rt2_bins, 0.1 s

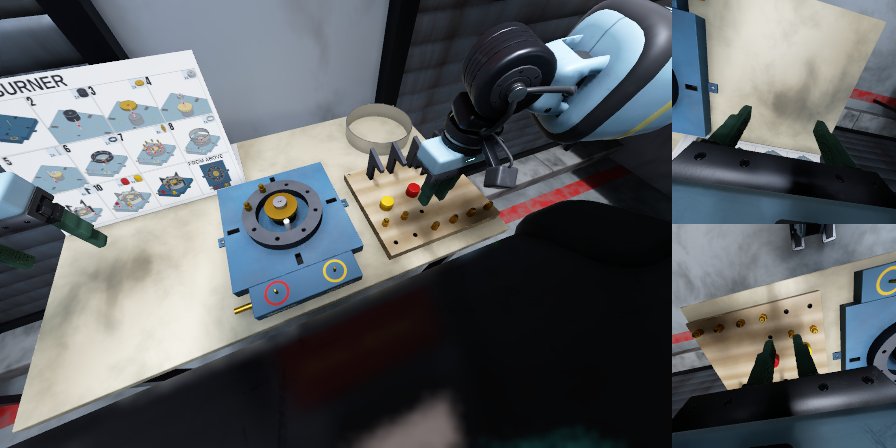R 369 -294 114, 0 0 -100, 1 100 0, 26. L 479 303 137, 0 0 -100, 1 100 0, 87. Base. Head -22 58. Camera 188 -26 441, 49 -20 -85, -37 -93 0

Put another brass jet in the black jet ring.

0 124 118 115 128 128 128 196 128 128 128 128 128 128 54 128 128 128 128 128
